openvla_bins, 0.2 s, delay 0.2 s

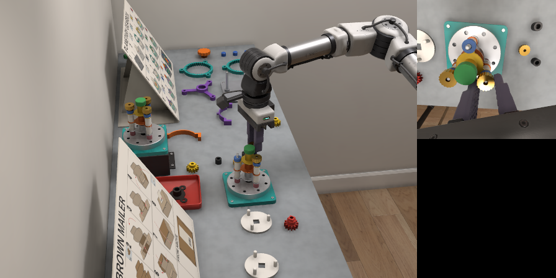R 119 12 1454, 2 83 55, -39 -50 77, 24. Base. Camera 1740, -3 -83 -55

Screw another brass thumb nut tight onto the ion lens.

127 128 128 126 62 85 90 128 128 128
